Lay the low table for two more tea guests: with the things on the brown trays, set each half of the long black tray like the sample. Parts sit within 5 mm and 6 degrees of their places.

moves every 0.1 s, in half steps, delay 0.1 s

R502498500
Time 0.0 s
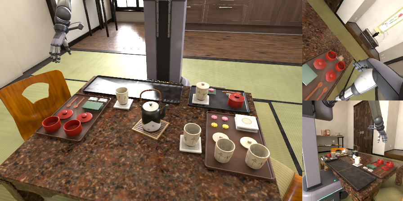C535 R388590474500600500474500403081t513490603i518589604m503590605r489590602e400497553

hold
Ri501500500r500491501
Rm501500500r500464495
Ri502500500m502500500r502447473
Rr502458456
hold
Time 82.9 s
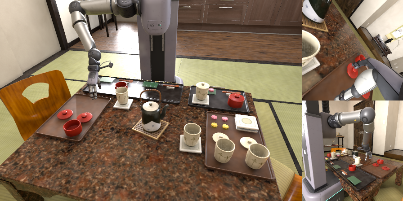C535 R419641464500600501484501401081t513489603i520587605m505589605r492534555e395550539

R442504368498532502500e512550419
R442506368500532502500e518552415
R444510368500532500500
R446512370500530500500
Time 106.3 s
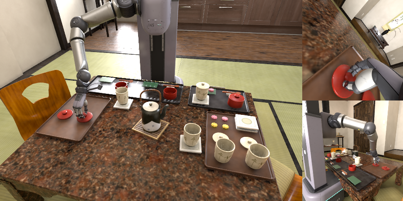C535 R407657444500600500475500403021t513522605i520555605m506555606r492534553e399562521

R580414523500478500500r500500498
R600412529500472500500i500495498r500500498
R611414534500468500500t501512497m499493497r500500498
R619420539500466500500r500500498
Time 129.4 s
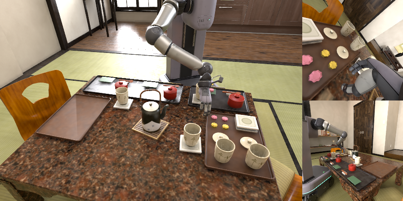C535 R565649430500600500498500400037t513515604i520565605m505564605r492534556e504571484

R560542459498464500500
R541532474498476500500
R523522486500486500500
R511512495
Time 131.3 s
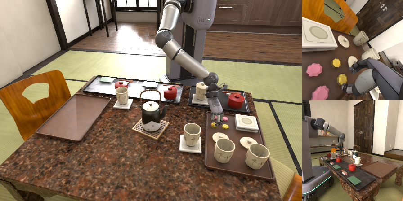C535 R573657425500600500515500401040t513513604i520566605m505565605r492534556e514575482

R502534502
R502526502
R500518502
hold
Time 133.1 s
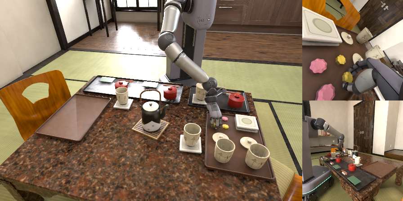C535 R573663425500600500515500401026t513519604i520558605m505558605r492534555e516578482

R489460511500504500500t501507499i500497499m500497499e466486503
R463446531500510500500t500506499r500500498
R435442552500518500500r500500498
R411444572500524500500r500500498
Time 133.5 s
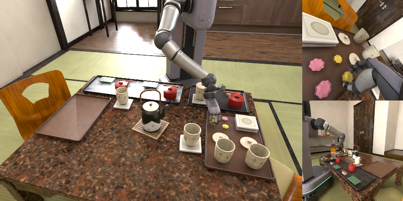C535 R569656428500600500510500401025t513520604i520558605m505557605r492534552e508574484

R398450583500528500500
R391456588500530500500
R389462590500532500500r500501499e400468561
R387466592500532500500e405468570
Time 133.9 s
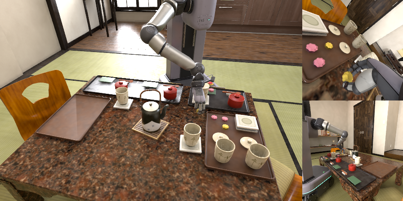C535 R550648443501600500492500400025t513520604i520558605m505557605r492534550e491569491

R387470592500532500500
R387476592500532502500
R387480592500532502500
R385484592502534500500
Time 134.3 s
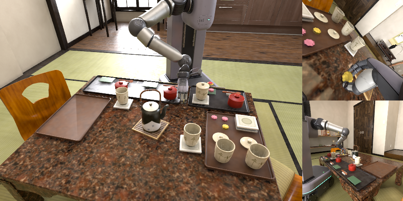C535 R533645456500600499477500403025t513520604i520558605m505557605r492535550e477562502

R385486594502534500500
R385490594502534500500
R385492592500532500500
R385494592500532500500
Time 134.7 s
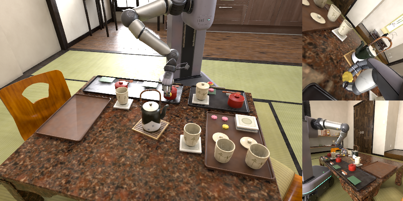C535 R515643471500600500459500409025t513520604i520558605m505557605r492535550e468553515

R385494592500534502500
R385494592500534502500
R385494592500534500500e486432569
R383492592500534500500
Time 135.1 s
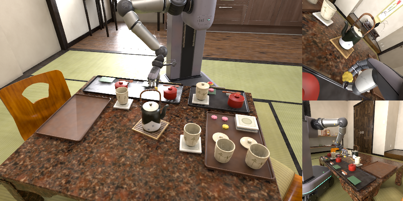C535 R496642485500600500443500418025t513520604i520558605m505557605r492535550e464543528

R385492592502534500500
R385490592502534502500
R385492594502534502500
R383494592500532502500
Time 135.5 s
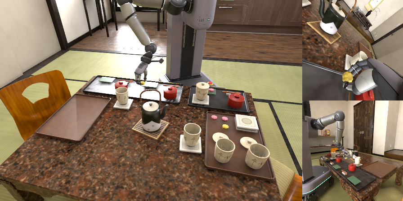C535 R477641499500600500429500430025t513520604i520558605m505557605r492535550e463533538

R383496592500532500500
R383500592500532500500e509464537
R383502590502534500500
R383508590502534500500
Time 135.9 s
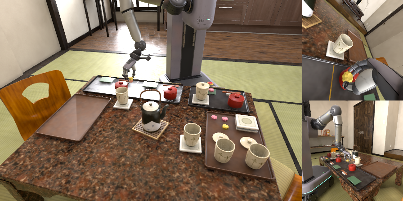C535 R458641514500600500417500444025t513520604i520558605m505557605r492535550e464526544

R381512588500532502500
R381516588500532502500
R382520586500532500500
R384524586502532500500
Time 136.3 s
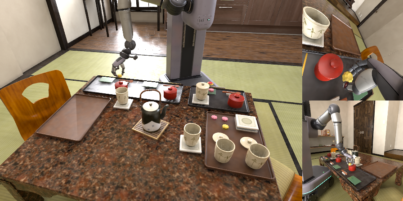C535 R439644528500600500409500459025t513520604i520558605m505557605r492535550e465527548

R384528584502532500500
R386534582502530502500
R389536576500528502500
R408536564500524502500
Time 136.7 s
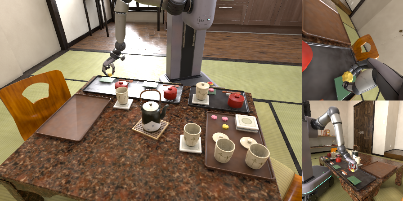C535 R420650541500600500403500475025t513520604i520558605m505557605r492535550e463535551

R429530548500518502500
R455522530502512500500
R474516516
R489508507
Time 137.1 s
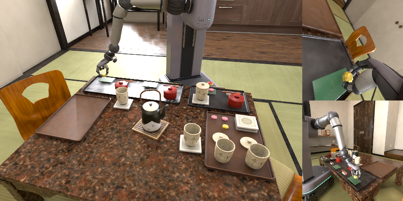C535 R411654547500600500401500483025t513520604i520558605m505557605r492535550e463542553

hold
hold
R500498500
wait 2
R502514500
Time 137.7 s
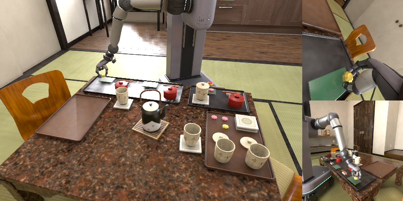C535 R410655547500600500401500484025t513520604i520558605m505557605r492535550e463543552

R502528502
R502532500
R502526500
R502514498
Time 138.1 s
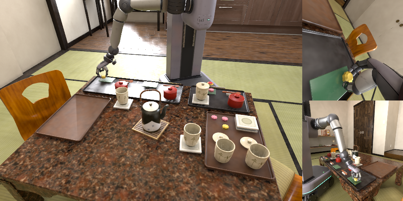C535 R410659548500600500401500484025t513520604i520558605m505557605r492535550e463548553

hold
hold
R502500500
hold
hold
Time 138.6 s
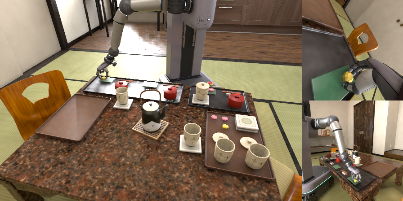C535 R411660548500600500401500484025t513520604i520558605m505557605r492535550e463548553

Rt501504500
Rt500501500i500499500m500499500
Rt500499500i500501500m500501500
Rt500498500i500502500m500502500
Rt500497500i500504500m500504500
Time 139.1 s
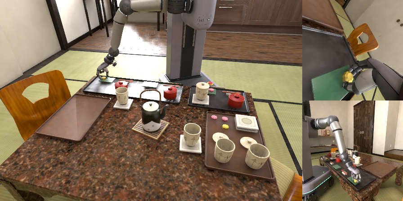C535 R411660548500600500401500484028t512519604i520560605m505559605r492535550e463549553

Rt500496500i500505500m500505500
Rt500495500m500507500r500499502
Rm500506500r500499504
Rm500505500r500499504
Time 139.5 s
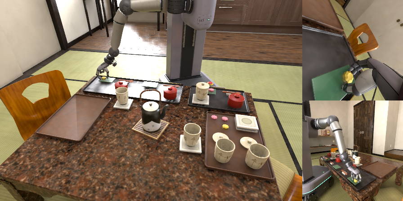C535 R411660548500600500401500484038t512514604i520564605m505565605r492534552e463549553

Ri500501500r500500503
R500494500
R500474500r500500501
R504452498m500499500
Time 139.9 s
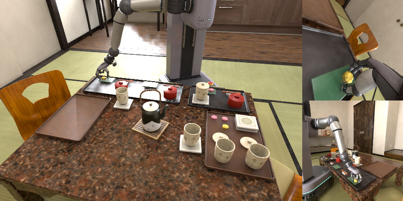C535 R411660548500600500401500484040t512513604i520565605m505568605r492534555e463548553

R524442482500494502500m500498500
R550442462500488500500
R578448441498480500500
R599454427500476500500m500499500
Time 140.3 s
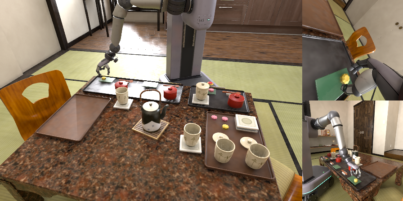C535 R416651543500600500402500479040t512513604i520565605m505566605r492534555e463537550

R612458418500472500500
R618464414500470500500
R621468413500470500500
R621472411500470500500
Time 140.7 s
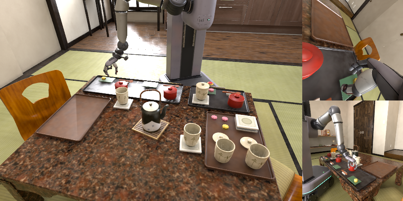C535 R437644529500600500407500462039t512513604i520565605m505565605r492534555e464528547

R623476411500470500500
R623480411498468500500
R623486411498468498500
R623490411500468498500
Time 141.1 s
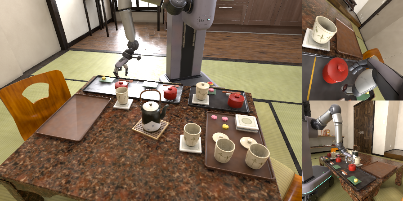C535 R454642516500600500414500449039t512513604i520565605m505565605r492534555e465526544

R623494411500468500500
R623498411500468500500
R623502411500468500500
R623504411500468500500
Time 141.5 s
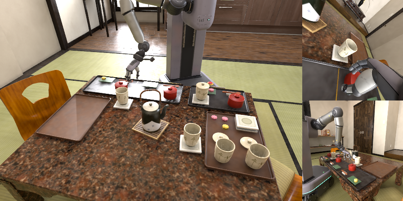C535 R476642500500600500426500433039t512513604i520565605m505565605r492534555e464531538

R623506411500468500500
R623508413500468500500
R623510411500468500500
R623510411500466500500
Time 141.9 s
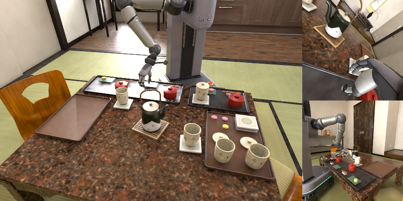C535 R493643488500600500437500422039t512513604i520565605m505565605r492534555e464542528

R623510411498466500500
R623510411500466500500
R623510411500468500500
R623510411500468500500e545568422
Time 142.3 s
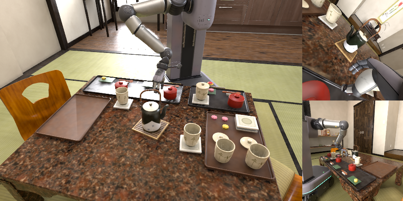C535 R512645474500600500453500412039t512513604i520565605m505565605r492534555e468554516

R623510411500468498500e553566425
R623512413500468498500
R624512413498468498500
R625510411498468500500
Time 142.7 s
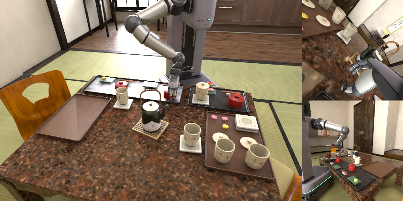C535 R532647460500600501469501405039t512513604i520565605m505565605r492534555e477564503

R623510413498468500500
R623510411500468500500e584540433
R623512413500470500500
R623512413500470500500
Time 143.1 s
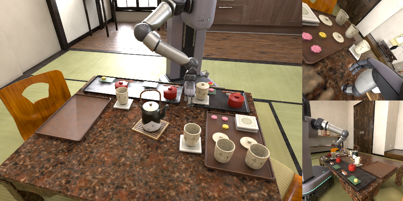C535 R551649446500600501486501401039t512513604i520565605m505565605r492534555e491571492

R623512413498470500500
R623514413498470500500
R620516415498470500500e614522458
R616518416498472500500e618522467
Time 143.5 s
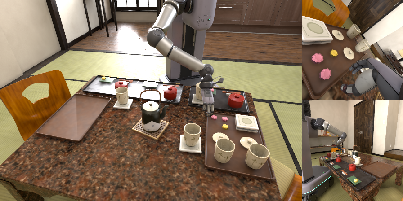C535 R573652430499600500504500400039t512513604i520565605m505565605r492534555e508574483

R599518431500476498500
R577518445500482498500
R551516465498488500500
R530512481498494500500
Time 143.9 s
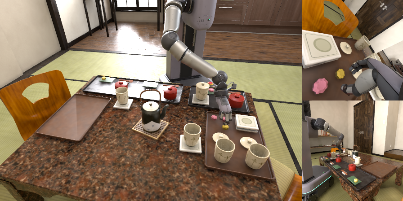C535 R585655422500600501513501401039t512513604i520565605m505565605r492534555e523576480

hold
R504504498
hold
hold
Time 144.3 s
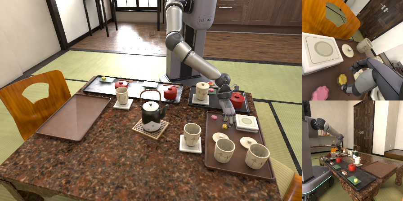C535 R586656421500600500515500401039t512513604i520565605m505565605r492534555e526577480

hold
R500510502t500499500i499502500m500501500
R500524502
R500534502i500501500
R500534502m500501500
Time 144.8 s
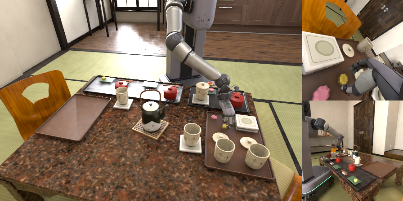C535 R586659421500600500515500401041t512513604i520566605m505566605r492534555e527578481

R500528502
R500518502
R500510502
hold
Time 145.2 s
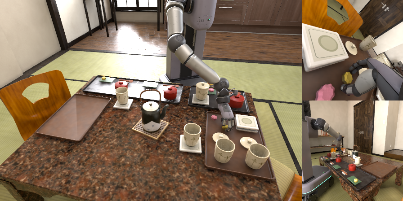C535 R586663422500600500514500401041t512513604i520566605m505567605r492534555e529580482

hold
R502498500
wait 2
Rt500504500i500496500m500496500
Rt500510500i500489500m500489500
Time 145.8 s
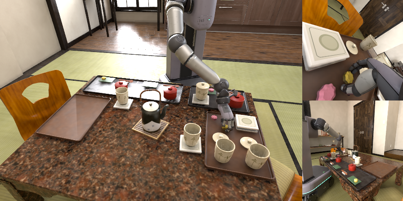C535 R586663422500600500515500401041t512513604i520566605m505567605r492534555e529580482

Rt500505500i500498500m500498500
Ri500498500m500498500
Rt500504500i500496500m500496500
Rt500504500i500495500m500495500
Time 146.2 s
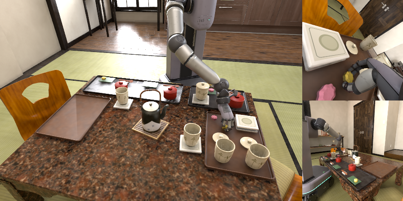C535 R586663422500600500515500401028t512519605i520560605m505560605r492534555e529580482

Rt501500500i499500500m501500500
Rt501504499i499500499m500500499r500500499
R500496502t501506498i499499499m500499499r500500498
R495480506t500506499i500497500m500497500r500500497
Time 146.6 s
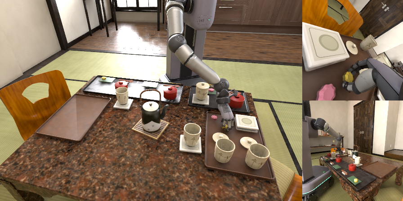C535 R586663422500600500515500401026t513520604i520559605m505559605r492534555e529580482

R487462515i500496500m500497499
R464450537r500500498e422478501
R438448563r500501498e391476510
R418450585e373474522
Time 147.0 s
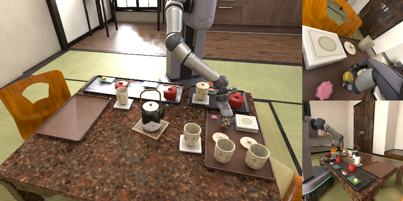C535 R583658425500600500515500401025t513521604i520558605m505558605r492534552e519577481

R409454598e368470534
R404458604e374468543
R402462605e379464551
R400464607e386462560
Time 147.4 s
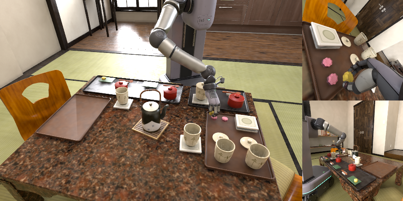C535 R569651439500600500515500401025t513520604i520558605m505558605r492535551e499572487

R400468607e391460568
R400470609
R400474607
R400476609
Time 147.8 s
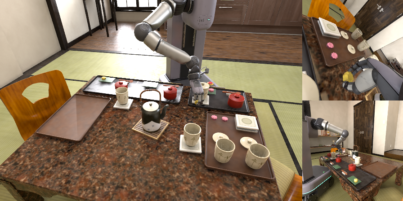C535 R552646456500600500515500401025t513520604i520558605m505558605r492535551e482566498

R402480609
R402482609
R402484607
R400486607
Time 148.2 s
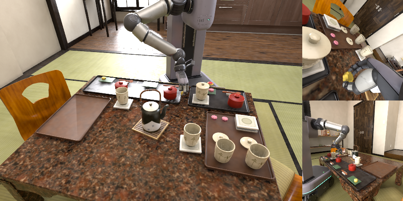C535 R536643473500600499515499401025t513520604i520558605m505558605r492535551e469556513

R400490609
R400496609
R402504609e483424577
R404514610502498500500
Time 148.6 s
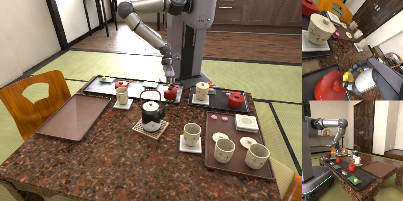C535 R519642490500600499514499401025t513520604i520558605m505558605r492535551e464543528

R403522612
R406528610
R406532610
R410536608
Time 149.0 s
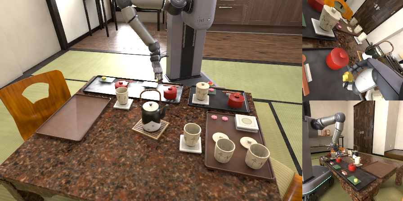C535 R504645508500600500515500401025t513520604i520558605m505558605r492535551e463536535

R414540605
R430540588
R446536567t499505499i500498499m500498500r500501499
R466526541
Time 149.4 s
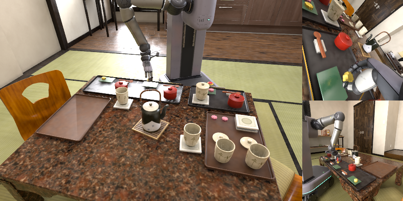C535 R490652523500600500515500401025t513520604i520558605m505558605r492535550e463539534

R482518522
R491510509
hold
hold
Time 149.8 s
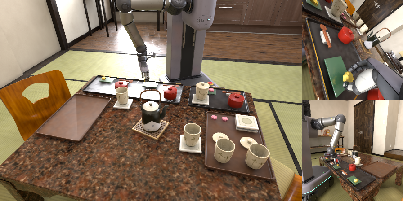C535 R487655527500600500515500401025t512521604i520558605m505559605r492536550e463542532

hold
hold
hold
R502500498
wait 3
R504514500500498500500
R506528499500496500500t501505499
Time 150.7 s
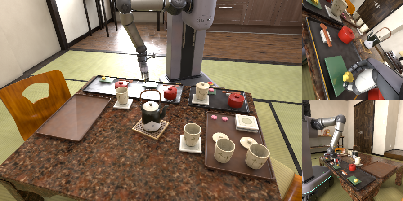C535 R487655527500600500515500401025t512521604i520558605m505559605r492536550e463543532

R504534498
R502528498
hold
hold
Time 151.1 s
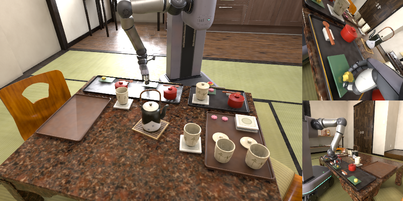C535 R487660527500600500517500401025t512521604i520558605m505559605r492536550e464548527

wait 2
Rt501504499i500498500
Rt500501500i500499500m500499500
Rt500499500i500501500m500501500
Rt500498500i500502500m500503500
Rt500497500i500504500m500504500
Rt500496500i500505500m500505500
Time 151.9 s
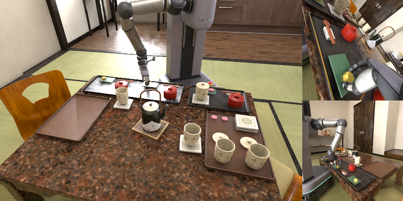C535 R487660527500600500517500401029t512519604i520561605m505561605r492536550e464549527

R502500500t500494500m500505500r500499503
Rt500494500m500505500r500499504
Rt500494500r500499504
Ri499501500r500499503
